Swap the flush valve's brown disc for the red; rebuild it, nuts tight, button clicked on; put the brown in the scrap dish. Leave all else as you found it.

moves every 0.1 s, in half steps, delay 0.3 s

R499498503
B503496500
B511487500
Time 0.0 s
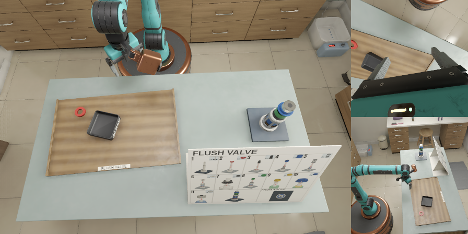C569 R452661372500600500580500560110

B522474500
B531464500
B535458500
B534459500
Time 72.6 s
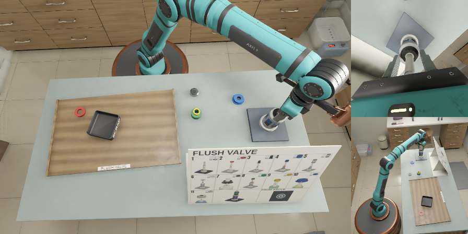C569 R594668322500600501570499571052

R498496501500354500500
R498496501500348500500
R498496501500346500500
R498496501500344500500
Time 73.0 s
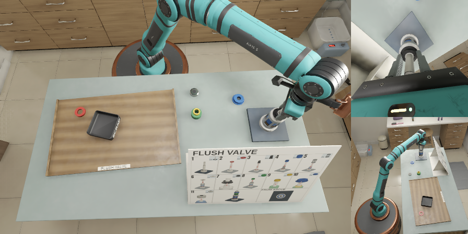C569 R594668322500600500526500596036

R498496501500344500500
R497496499500344500500
R497496499500346500500
R497496499500346500500
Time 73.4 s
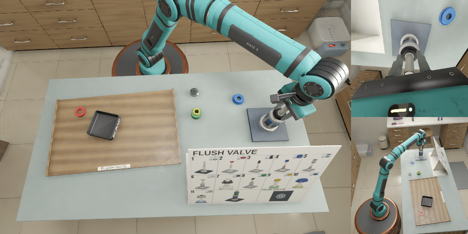C569 R594668322500600500446500584036

R498496501500346500500
R498496501500344500500
R498496501500352500500
R498496501500390500500
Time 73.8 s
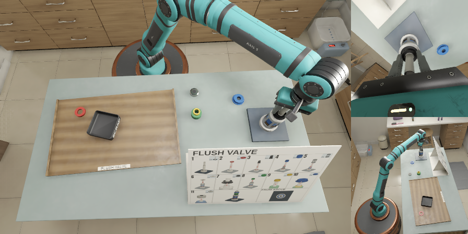C569 R594668322500600500402500518036

R498496501500436500500
hold
hold
hold
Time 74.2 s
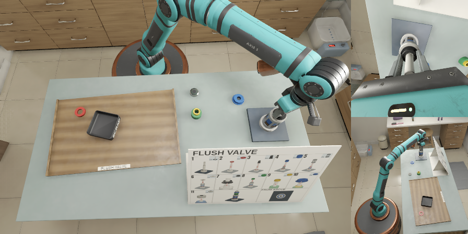C569 R594668322500600500411500454036

hold
R497498499500546500517
R497498499500592500500
R497498499500632500500
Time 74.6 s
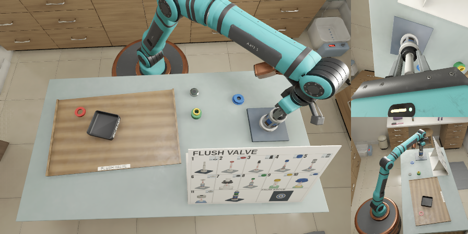C569 R594668322500600500413500451036

R498498501500648500500
R498496501500652500500
R498496501500654500500
R498498501499654498500
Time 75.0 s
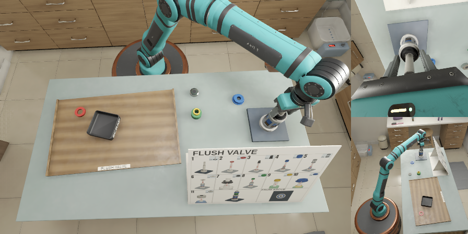C569 R594668322499600500400499505053

R498498501499656498500
R497498502499656498500
R497496502499656498500
R498496501500654500500
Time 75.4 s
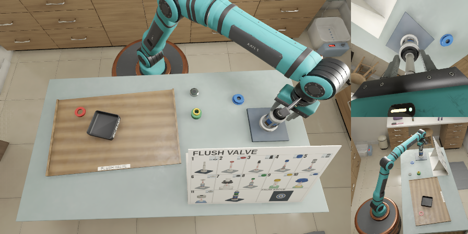C569 R594668322499600500436499576053

R498496501498654501500
R498498501498654501500
R498498501498648501500
R498498501497610499500
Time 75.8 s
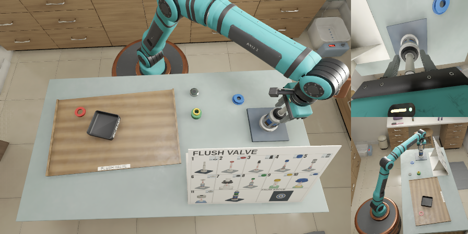C569 R594668322500600501513499599053

R498498501497556499472
R498498501499480498500
R498496501500416500500
R497496502500374500500
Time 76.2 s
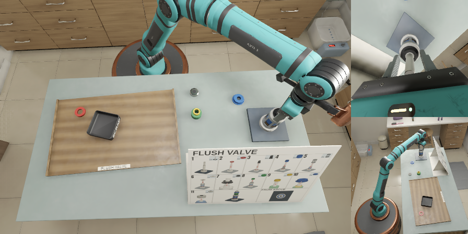C569 R594668322500600500570500571053

R497496502500354500500
R498496501502346499500
R498496501502344499500
R497496499502344499500
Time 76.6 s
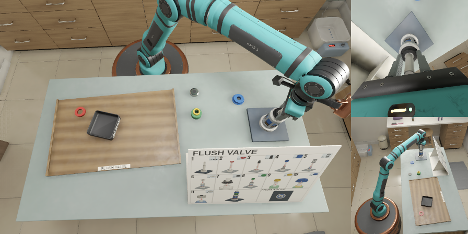C569 R594668322500600500527500596036

R497496499502346499500
R497496499502346499500
R497496499500346500500
R497496499500344500500
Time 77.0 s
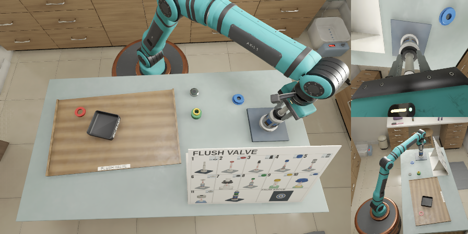C569 R594668322500600500446500584036

R497496499500344500500
R497496499500344500500
R497496499500352500500
R497496499500392500500
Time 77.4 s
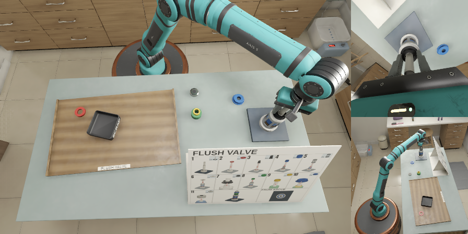C569 R594668322500600500402500517036

R497496499500436500500
hold
hold
hold
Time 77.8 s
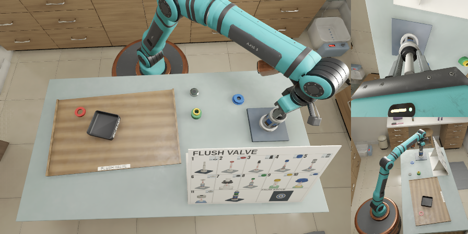C569 R594668322500600501411500454036

hold
R497496499500548500517
R497496499500594500500
R497496499500634500500
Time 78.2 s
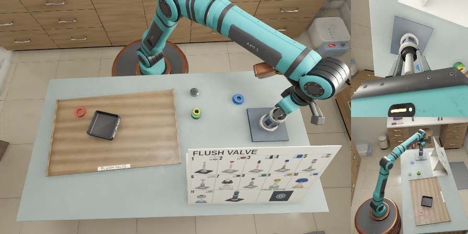C569 R594668322500600501413500450036

R498498501500648500500
R499498503500654500500
R498498501500654500500
R498498501499654498500
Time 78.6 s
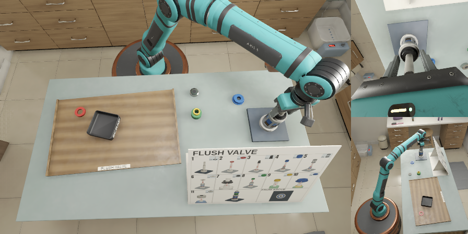C569 R593668322500600501400500505053

R498498501497654499500
R498496501497656499500
R498496501500656500500
R498496501499656498500
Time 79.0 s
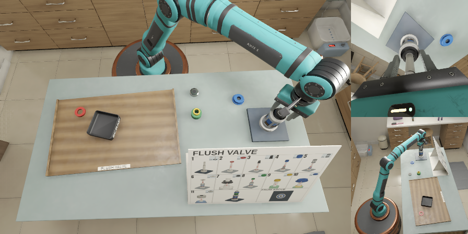C569 R594668322500600500436499576053

R498498501499654498500
R497498502497654499500
R497498502498646501500
R498498501498608501500
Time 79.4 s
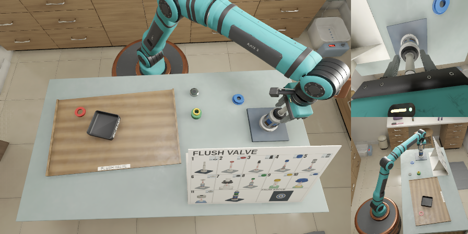C569 R594668322500600501513499599053

R498496501500556500472
R498496501499482498500
R498496501499418498500
R498496501499374498500
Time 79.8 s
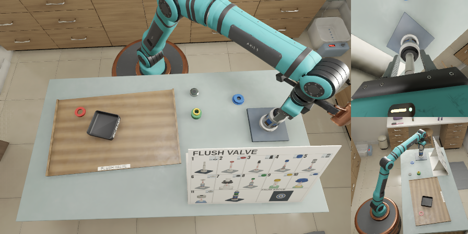C569 R594668322500600500570500571041

R498496501500354500500
R498496501500346500500
R497496502500344500500
R497496499502344499500
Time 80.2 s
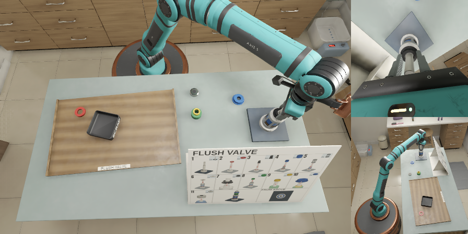C569 R594668322500600500526500596036

R497496499502346499500
R497496499500346500500
R497496499500346500500
R497496499500344500500
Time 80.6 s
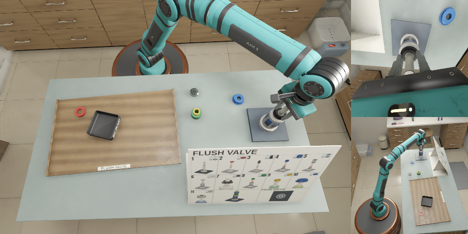C569 R594668322500600500446500584036

R497496499500344500500
R497496499500344500500
R497496499500352500500
R497496499500392500500
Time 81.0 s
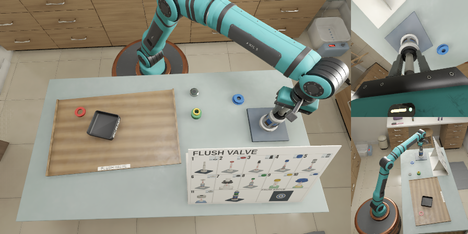C569 R594668322500600500402500517036

R497496499498436501500
hold
hold
hold
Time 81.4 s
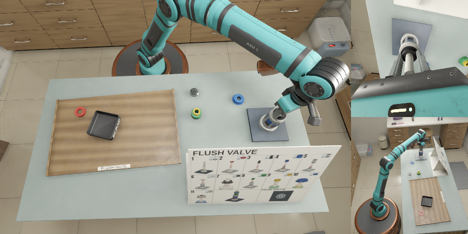C569 R594668322500600501411500454036

hold
R497496499500548500518
R497496499500594500500
R498496501498634501500
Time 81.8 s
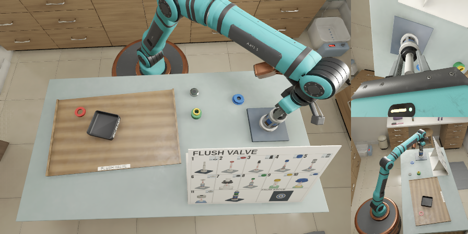C569 R594668322500600501413500450036

R498498501498648501500
R499498503500652500500
R498498501500654500500
R498498501499656498500
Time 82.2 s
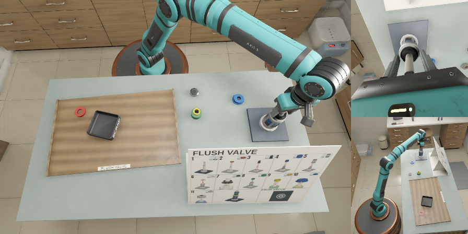C569 R594667322499600500400499505054

R498496501499656498500
R498496501499656498500
R497496502499654498500
R498498501500654500500
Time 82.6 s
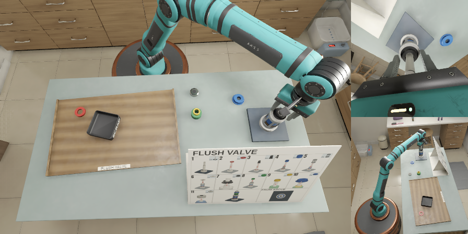C569 R594668322499600500436499577054

R497498502498654501500
R498498501498654501500
R498498501497648499500
R498496501497610499500
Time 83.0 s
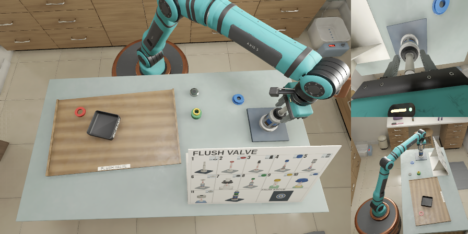C569 R594667322500600501513499599054

R498496501499556498472
R498496501500480500500
R498498501500416500500
R498498501500374500500
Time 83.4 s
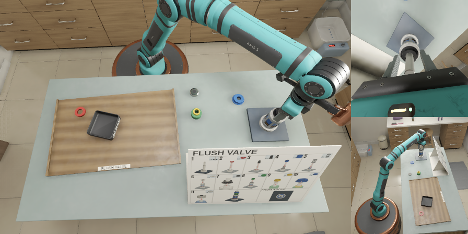C569 R594667322500600500570500571054

R498498501500354500500
R498498501500348500500
R498498501500346500500
R498498501502346499500
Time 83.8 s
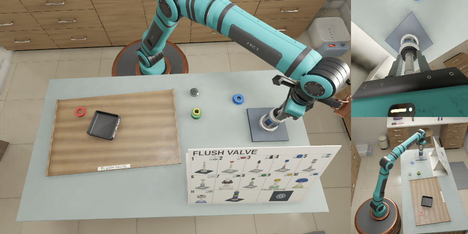C569 R594667322500600500526500597037

R498498501502344499500
R497498499502344499500
R497498499502344499500
R497498499500346500500
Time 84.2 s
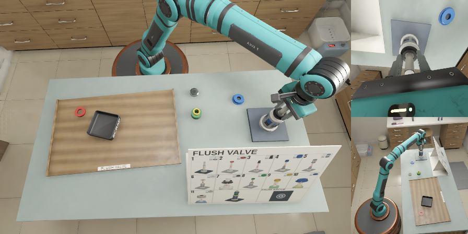C569 R594667322500600500447500585037

R497498499500346500500
R498498501500346500500
R498498501500352500500
R498498501500390500500
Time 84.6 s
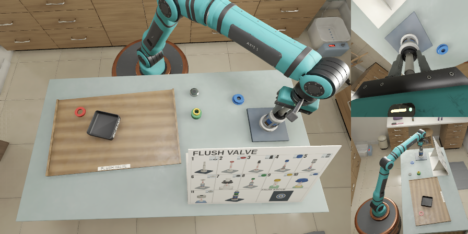C569 R594667322500600501402500518037

hold
hold
hold
hold
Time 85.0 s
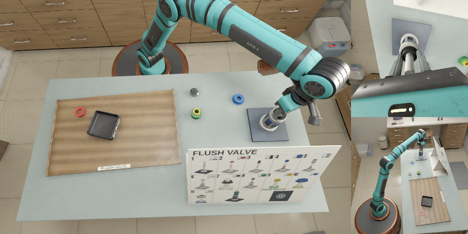C569 R594667322500600500411500454037

R497498499500498500500
hold
hold
R498498501500546500517
R498498501500592500500
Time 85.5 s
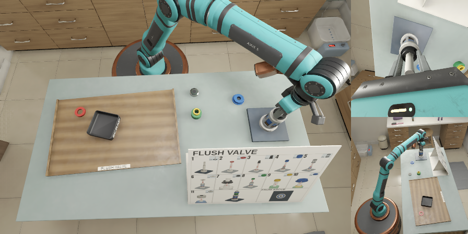C569 R594667322500600500413500451037

R498498501500632500500
R498496501500648500500
R498496501499654498500
R498496501499654498500
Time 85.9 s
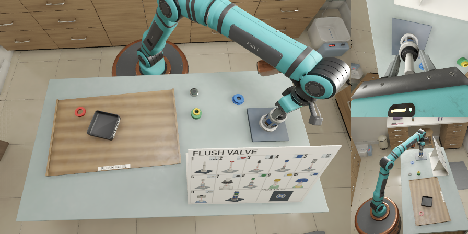C569 R594667322499600501403500475054

R497498502499654498500
R497498502500654500500
R498498501500656500500
R498498501500656500500
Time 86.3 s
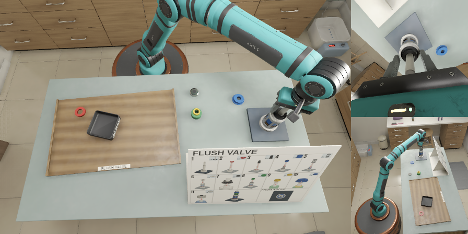C569 R594667322500600500415500553054

R498496501497656499500
R498496501497654499500
R498496501497654499500
R498498501500646500500
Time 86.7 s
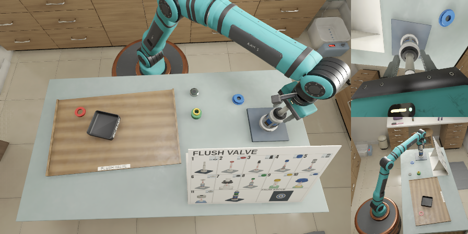C569 R594667322499600501482499598054

R498498501500610500500
R497498502500556500472
R497496502497482499500
R497496502497418499500
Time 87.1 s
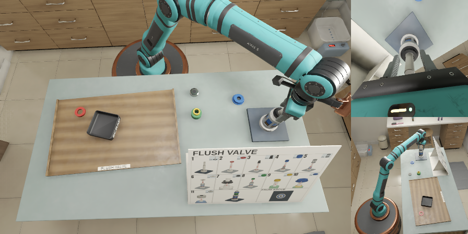C569 R594667322500600501559500581054

R498496501499374498500
R498496501500352500500
R498496501500344500500
R498496501500344500500
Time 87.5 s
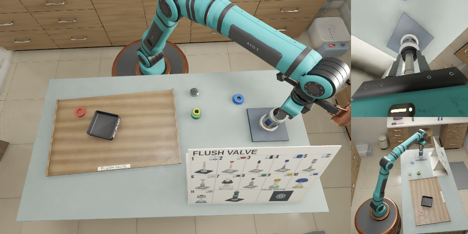C569 R594667322500600500554500584036

R497496499500346500500
R497496499500346500500
R497496499500346500500
R497496499500344500500
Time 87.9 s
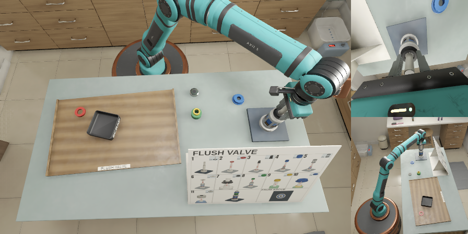C569 R594667322500600500475500597036

R497496499500344500500
R497496499502344499500
R497496499502346499500
R497496499500352500500
